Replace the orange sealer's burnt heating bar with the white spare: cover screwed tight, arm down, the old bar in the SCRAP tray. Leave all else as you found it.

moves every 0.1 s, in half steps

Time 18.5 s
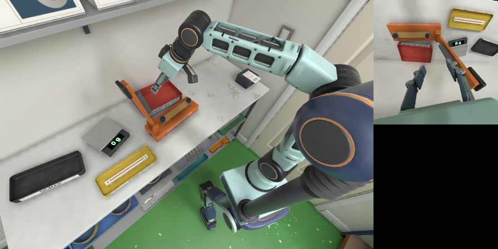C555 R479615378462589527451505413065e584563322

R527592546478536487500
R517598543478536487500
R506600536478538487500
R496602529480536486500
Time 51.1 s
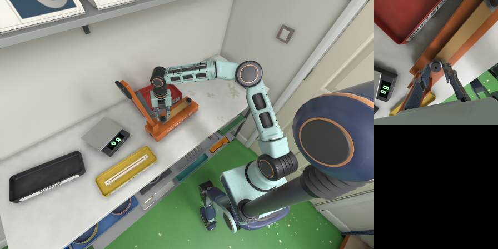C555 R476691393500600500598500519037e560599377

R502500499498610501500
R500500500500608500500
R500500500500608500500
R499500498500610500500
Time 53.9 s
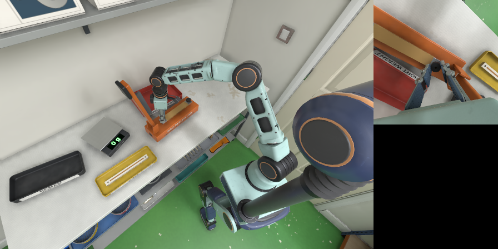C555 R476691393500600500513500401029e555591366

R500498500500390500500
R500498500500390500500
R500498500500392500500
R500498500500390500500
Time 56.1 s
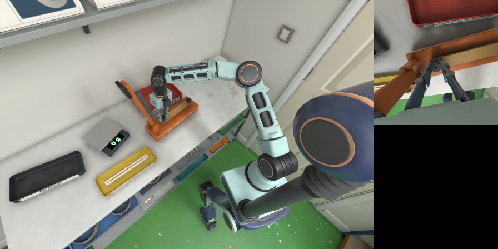C555 R476690393500600500570500572029e562602381

R500494500
R500490500
R500488500
R500488500
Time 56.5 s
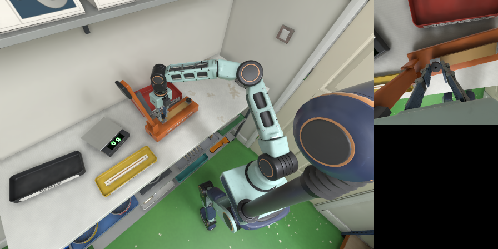C555 R476688393500600500570500572029e562602380

R500490500
R500490500
hold
hold
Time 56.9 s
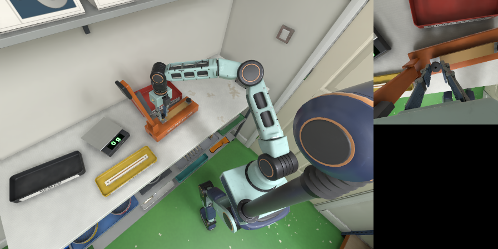C555 R476686393500600500570500572029e562601380

hold
hold
hold
R500502500
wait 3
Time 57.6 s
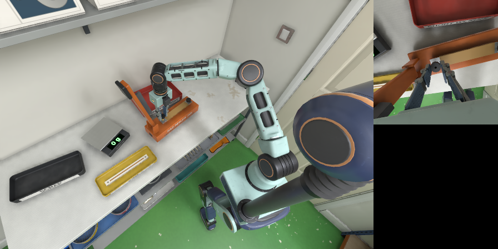C555 R476687393500600500570500572029e562601380

R509500490
R520500480
R529500473
R529504473e525486500
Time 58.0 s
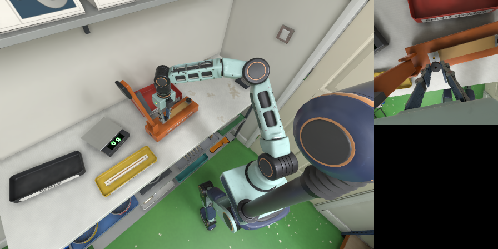C555 R481687388500600500570500572029e566598379

R520518480
R509530490
R502540495
R501540497
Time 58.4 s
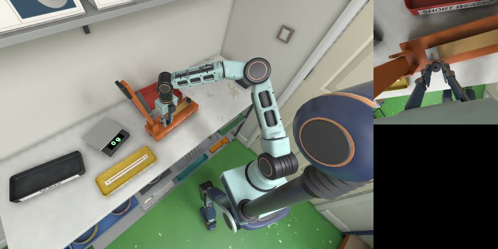C555 R483693386500600500570500572029e567598380

R500532500
R500522500
hold
R500502500
hold
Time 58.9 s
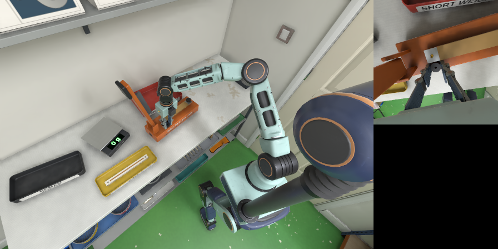C555 R483698386500600500570500572029e567600381

hold
R500500500500500500515
hold
hold
hold
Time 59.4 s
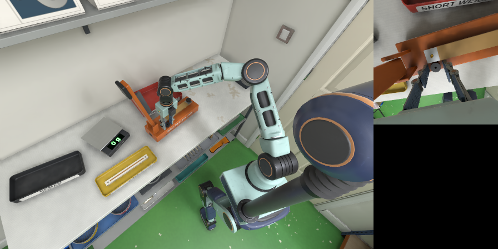C555 R483698386500600500570500572043e567600381

hold
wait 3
R500482500
R500464500
R500444500
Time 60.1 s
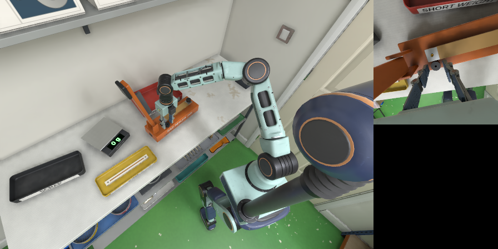C555 R483694386500600500570500572044e567599380

R501438502500504500500
R504448505500518500500
R508466510500538500500
R513482519499564498500
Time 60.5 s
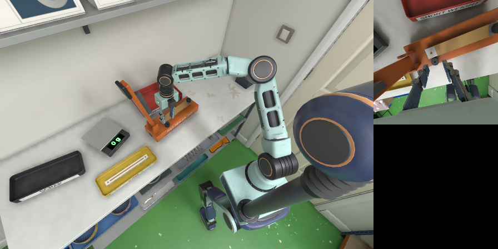C555 R483683387500600500579500561044e569593376

R517488524499586498500e505482485
R518490527500600500500e507482485
R521490531500606500500
R521490529500608500500
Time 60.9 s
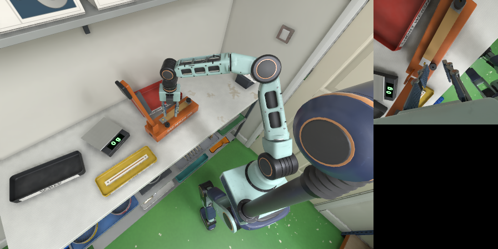C555 R487680393500600500600500493044e571589373

R519492529500610500500
R519492529500610500500
R519492529501608502500
R521492531501610502500
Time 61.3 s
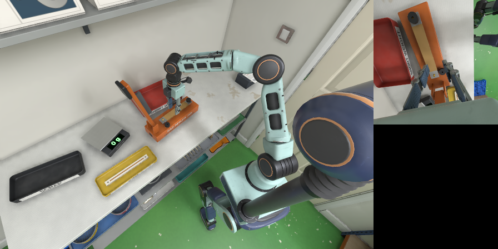C555 R492678400500600500562500422044e570585367

R523492528498610501500
R521492531498612501500
R519494529500610500500e497494491
R519494529500610500500
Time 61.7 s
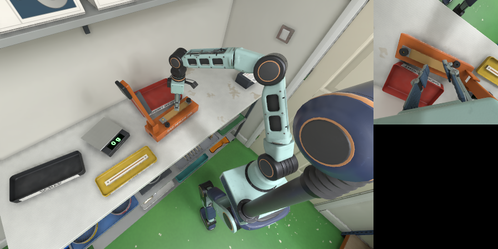C555 R496677406500600499494499400044e570582364

R521496531500610500500
R521496531500612500500
R521496529500610500500
R521496529500608500500
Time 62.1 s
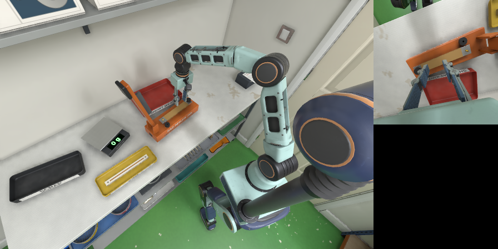C555 R501676413500600500415500447044e568581362

R521496529500608500500
R519498529498608501500
R519498529498610501500
R521498531500608500500
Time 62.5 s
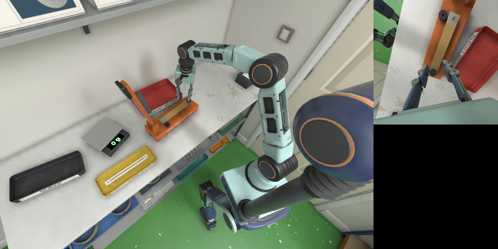C555 R505675420500600499403500526044e566581360

R521498529500610500500
R521500529500608500500
R521502529500608500500e491506505
R518502527500600500500e494508506
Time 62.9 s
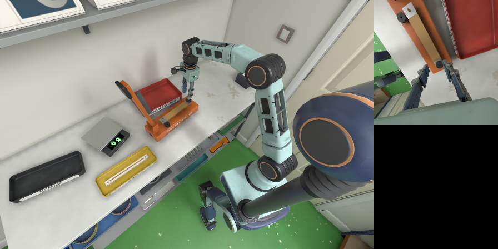C555 R509675426500600500455500589044e564582360

R518500526500588500500
R512500517500568500500
R508498512500546500500
R505498507500522500500
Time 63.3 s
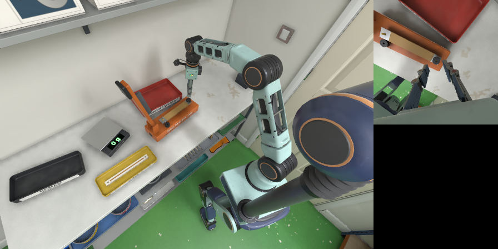C555 R512675430500600500502500600044e562583361

R501500502
hold
hold
R499512498
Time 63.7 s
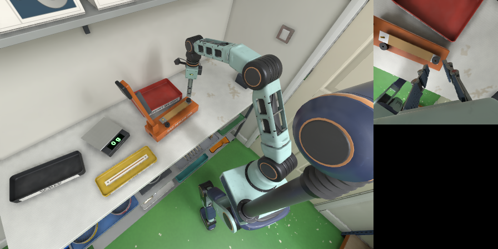C555 R512675431500600500508500600044e562583361

R499526498
R502542499
R502552499
R502554499
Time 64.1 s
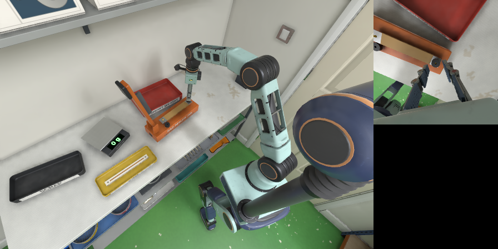C555 R512685430500600499508501600044e561585362

R500548500
R502538499
R500528500
R500514500
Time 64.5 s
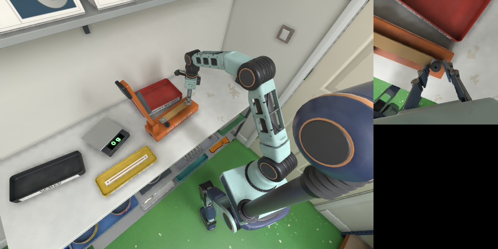C555 R513692430500600500508500600044e560587364

hold
hold
hold
R500498500500498500476
R500498500500494500500
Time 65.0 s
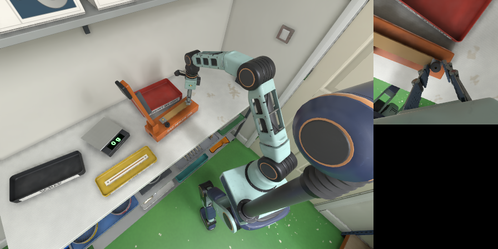C555 R513692430500600500507500600037e560587364

R500500500500482500500
R500500500500466500500
R500500500500436500500
R500500500502408499500
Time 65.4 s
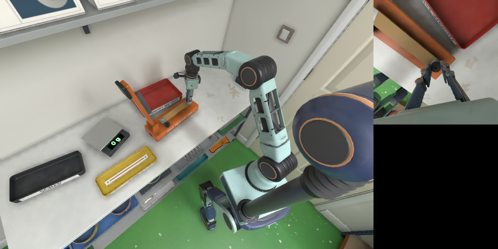C555 R513692430500600500470500595028e561587365

R500500500502398499500
R500500500502398499500
R500500500500396500500e526502518
R500500500500396500500
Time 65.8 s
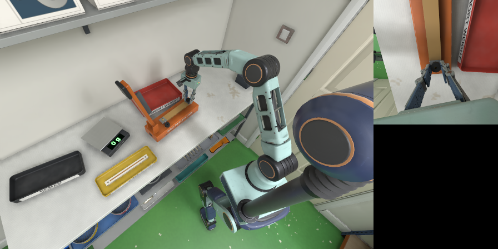C555 R513692430500600500411500546028e565588369

R500500500500398500500
R500500500500398500500
R500498500500394500500
R500498500500396500500
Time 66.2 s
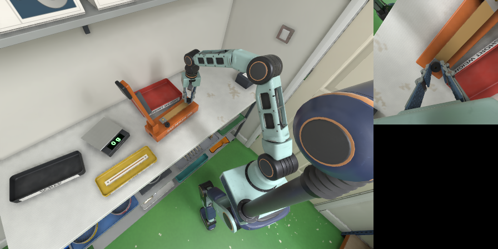C555 R513692430500600499405500470028e570589372

R500498500502396499500e525508517
R500498500502398499500
R500498500500398500500
R500498500500396500500
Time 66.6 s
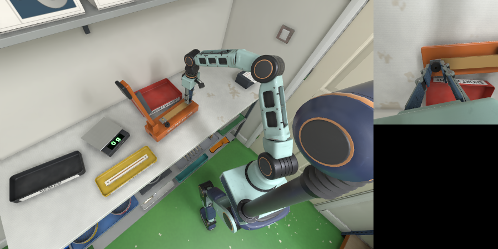C555 R513692430500600500453500412028e575591376

R500498500502398499500
R500498500502396499500
R500498500502396499500
R500498500502396499500e524516519
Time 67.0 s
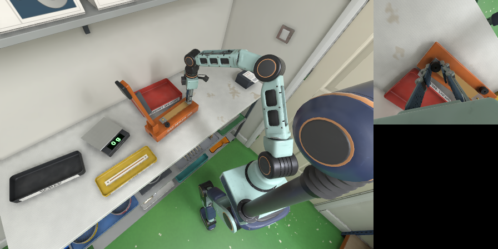C555 R513692430500600499530499405028e579593379

R501498502502396499500
R501498502502396499500
R501498502502398499500
R501498502502396499500
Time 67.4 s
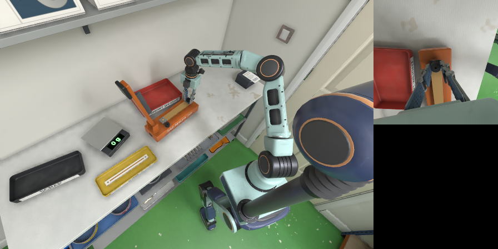C555 R513692430500600499589499454028e583597384

R501498502500396500500
R501496502500398500500
R501496502500396500500e521522518
R501496502500402500500
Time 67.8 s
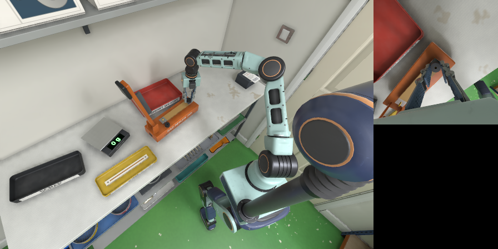C555 R513692430500600499598500521028e587601387

R501496502500440500500
hold
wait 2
R500500500500500500500
hold
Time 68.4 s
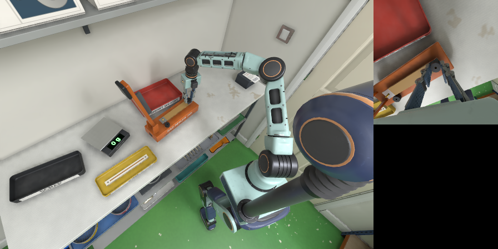C555 R513692430500600499588500547028e588603389

hold
hold
R500500500500500500500
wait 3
R500498500500514500510
R501498502501530502509
R501496502501560502500
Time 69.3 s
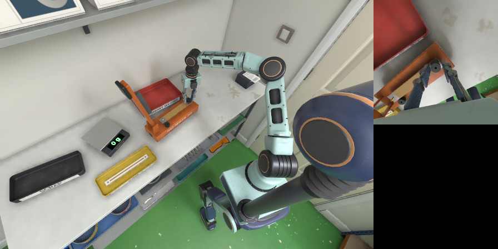C555 R513692431499600500595501532037e588602388

R500498500500590500500
R497500499500604500500
R499500498500604500500e484482485
R500500500498606501500
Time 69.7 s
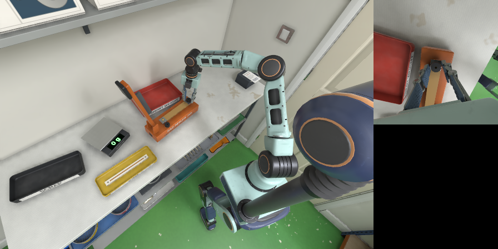C555 R512692430500600500590500457037e584598384

R500500500498604501500
R500500500500604500500
R499500498500602500500
R500500500500604500500
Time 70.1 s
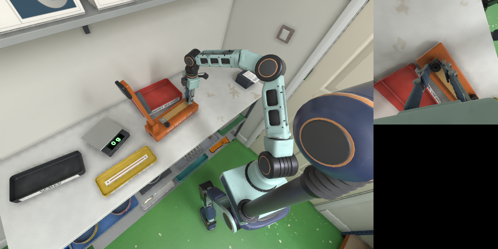C555 R512692430500600500533500406037e580594380

R500500500500606500500
R500500500500606500500e485488486
R500500500498606501500
R500500500498604501500
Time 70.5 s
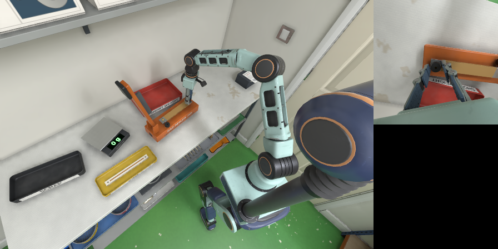C555 R513692431500600499455499411037e576591377

R500500500500606500500
R500500500500606500500
R500500500500606500500
R500500500500604500500
